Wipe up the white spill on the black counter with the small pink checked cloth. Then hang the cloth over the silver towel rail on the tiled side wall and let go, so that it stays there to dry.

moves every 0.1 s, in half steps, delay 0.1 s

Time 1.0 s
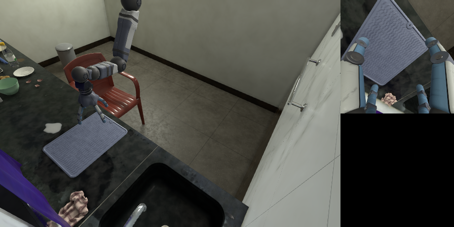C545 R401683429500600500580500440150t500414647i586500647m500586647r414500647e428640486

hold
B502503499
B508509497
B516519495
B524528492
B531536490
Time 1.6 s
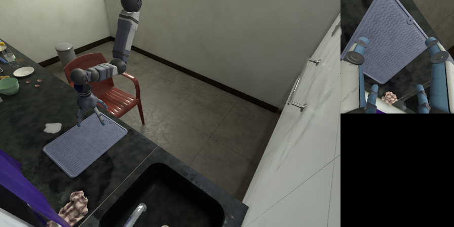C545 R401683418500600500579500439150t500414647i586500647m500586647r414500647e430640477

B536541488
B540546487
B542548486
B542548486
B541547487
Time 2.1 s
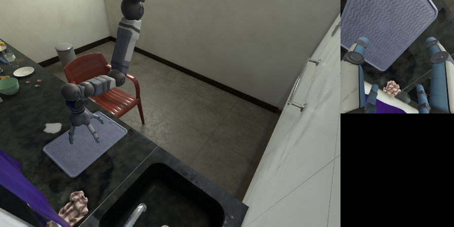C545 R403683390500600500576500435150t500414647i586500647m500586647r414500647e434640446

B538544488
B533538489
B527531491
B521524493
B513515495
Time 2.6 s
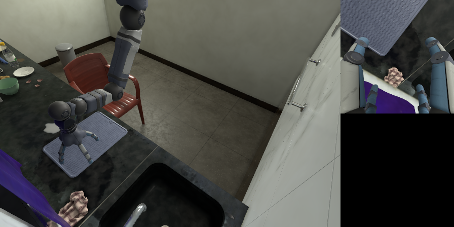C545 R403683367500600500574500432150t500414647i586500647m500586647r414500647e436640422

B505506498
hold
hold
hold
hold
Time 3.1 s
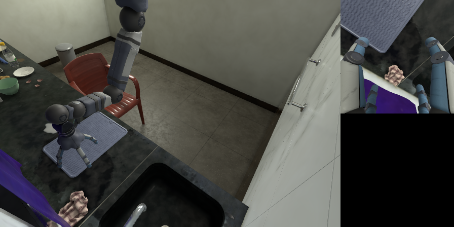C545 R403683365500600500573500432150t500414647i586500647m500586647r414500647e436640420

R499504479497500503500t500502500i499500500m500499500r501500500
R497506455494498503500t500505500i495500500m500495500r505500500
R496508431490498504500t500508500i492500500m500492500r508500500
R493512419489500506500t500510500i490500500m500490500r510500500
R496512417489500506500t500510500i490500500m500490500r510500500
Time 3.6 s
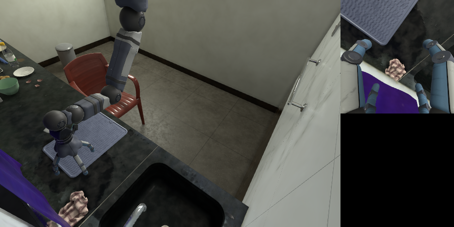C545 R402686352497600494574498433138t500423647i577500647m500577647r423500647e435636413

R494510418489500506500t500507500i490500500m500490500r510500500
R497510432490500504500t500505500i490500500m500490500r510500500
R496506451492500503500t500505500i489500500m500489500r511500500
R499504473494500503500t500506500i489500500m500489500r511500500
Rt500507500i489500500m500489500r511500500
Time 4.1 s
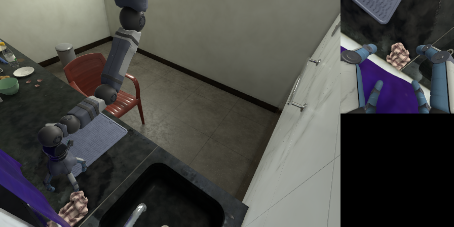C545 R401688336494599487574496433111t500434647i561500647m500561647r439500647e434628404

Rt500508500i489500500m500489500r511500500
Rt500508500i489500500m500489500r511500500
Rt500508500i489500500m500489500r511500500
Rt500508500i489500500m500489500r511500500
Rt500509500i488500500m500488500r512500500
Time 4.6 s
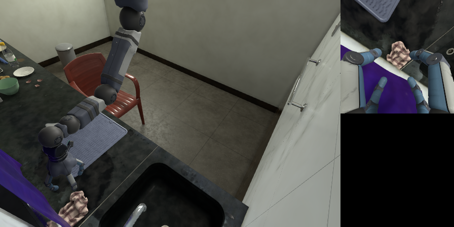C545 R401688336493599487574496433082t500447647i544500647m500544647r456500647e434629405

Rt500509499i488500499m500488499r512500499
Rt500510499i494500499m500494499r506500499
Rt500511500i494500500m500494500r506500500
Rt500511500i496500500m500496500r504500500
Rt500505500i499500500m500499500r501500500
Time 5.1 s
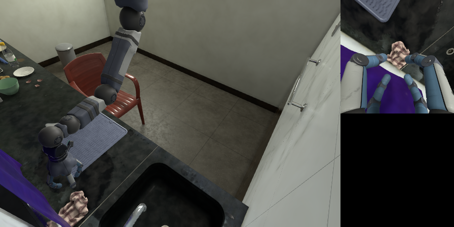C545 R401688336493599487574496433054t500463647i533500647m500533647r467500647e434629405

Rt500508497i486500495m500486495r514500495
Rt500501500i499500500m500499500r501500500
R500508500t500501501i501500501m500501501r499500501e500510500
R500524500t500508498i490500497m500490497r510500497e500524500
R499538501t500500501i503500501m500503501r497500501e501538501
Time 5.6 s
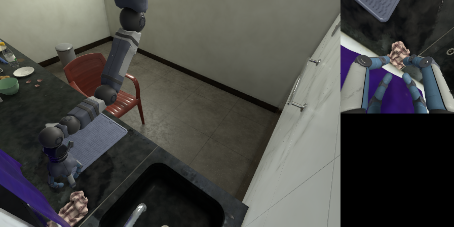C545 R400690336493599487574496433041t500469646i527500645m500527645r473500645e434631405

R500548500t500501500i501500500m500501500r499500500e501544501
R500554500t500497501i508500502m500508502r492500502e501544501
R500550500m500504501r496500501e501542501
R500542500i503500501e501542501
R500540500e503542500
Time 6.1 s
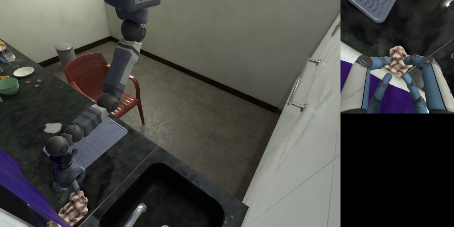C545 R400703336493599487574496433046t500469646i531500646m500530646r470500646e434643405

R500540500e501542499
R501540499e500542500
R500540500e500542500
R500534500e500542500
R500522500e501534499
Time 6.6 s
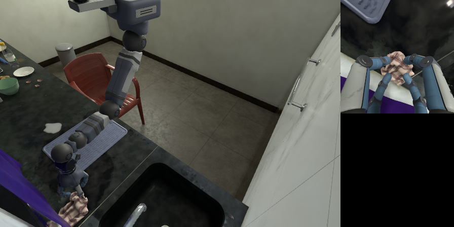C545 R401714336493599487574496433046t500469646i531500647m500530646r470500646e434654405

hold
hold
hold
hold
hold
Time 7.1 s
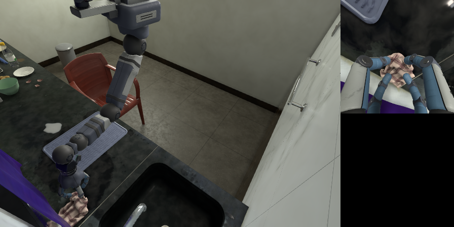C545 R401715336493599487574496433046t500469646i531500647m500530646r470500646e434656405

R499514499
R500528497
R500534497
R500534497500500500500
R500534497
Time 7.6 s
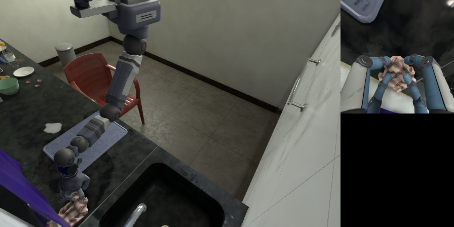C545 R400722335494599487574496433046t500469646i531500647m500530646r470500646e434655404

R499530499
R499522499
R499512499
Ri499500500m500499500r501500500
Rt500504501i497500501m500495500r505500500
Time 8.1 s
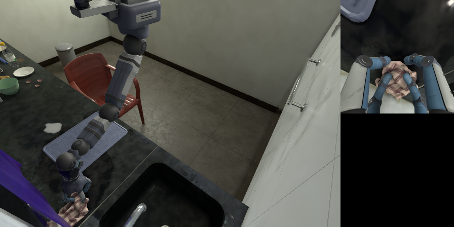C545 R400726335494599487574496433046t500469646i531500646m500530646r470500646e433654403

R499508501
R499508501t500504500i497500501m500495500r505500500
Rt500506500i497500501m500495500r505500500
Rm500495500r505500500
Rt500505500i498500501m500495500r505500500
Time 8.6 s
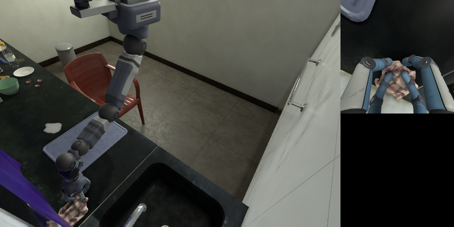C545 R400726335494599487574496433030t500477647i525500645m500523647r477500647e433654403

Rt500506500i498500501m500495500r505500500
Rt500506500i498500501m500495500r505500500
Rt500506500i498501501m500495500r505500500
Rt500506500i497501501m500495500r506500500
Rt500506500m500495500r506500500
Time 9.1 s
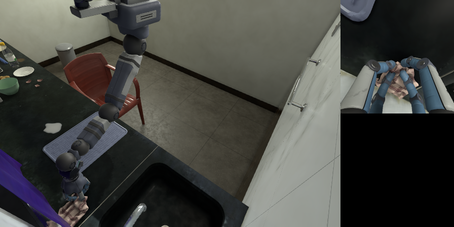C545 R400726335494599487574496433016t500485647i521500646m500517647r484500647e433654403

Rt500506500i497500501m500495500r506500500
Rt500506500i497500501m500495500r506500500
Rt500507499i496500501m500494500r507500499
Rt500508498i495500500m500499499r509500498
Rt500503498i494500500r504499498
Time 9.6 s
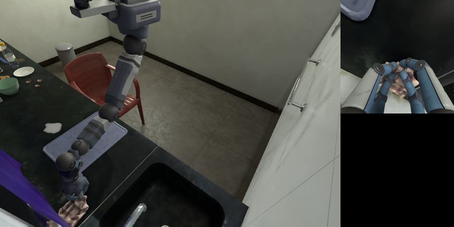C545 R400726334493599486574496433008t500490649i517500647m501514648r487501649e433654403

Ri494500500
Ri494500499
Ri494500499r504499498
Ri494500499
Rt500509496i490500495m500491496r513499494
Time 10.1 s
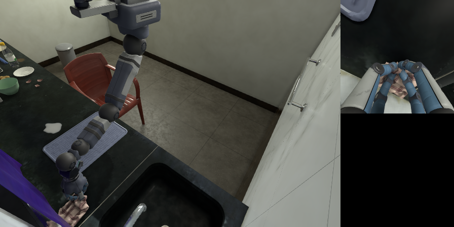C545 R400726335493599487574496433009t500490648i512500647m500514647r487501648e433654403

Rt500520488i475500484m500475485r529499482
Rt500529479i463500469m500463471r541499467
Rt500530477i460499466m500461468r543498463
hold
Ri461499467
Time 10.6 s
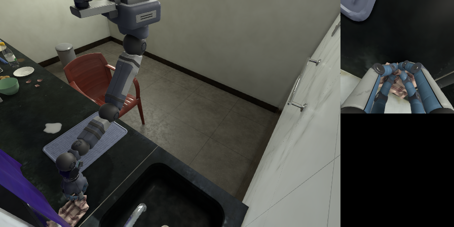C545 R400726335493599486574496433004t500492646i510501646m500512646r489502647e433654403

hold
hold
R503480503
R503456503
R497438503t500527480i464499471m500464472r540498468
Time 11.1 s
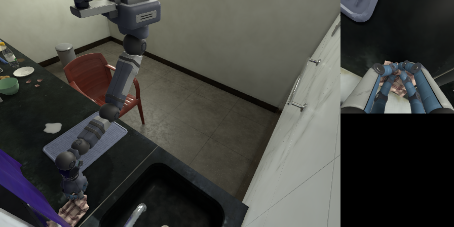C545 R400720335493599486574496433004t500492646i510501646m500512646r489502647e434655404

R494432508499500501500t500528479i463499469m500463471r540498466
R487428524494492506500t500529478i461499467m500462469r542498464
R482426538492484509500
R475424545489482511500
R469426551489482514500
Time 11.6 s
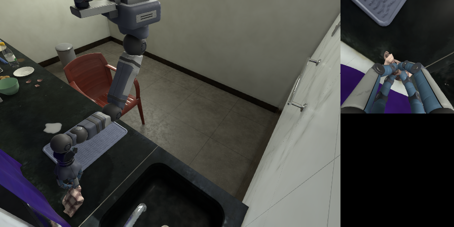C545 R396702342489597479580496440004t500492646i510501646m500512646r489502647e434661411

R463434559489484517500
R456444567490486518500
R448462572490492521500
R441478579490496521500
R438492582492500520500
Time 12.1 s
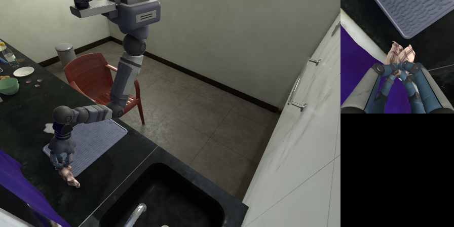C545 R383688360475591467586505449004t500492646i510501646m500512646r489502647e433669424

R435498582493502521500
R435500582494502523500
R439502584496504524500
R441504585499506524500
R442504586500506525500
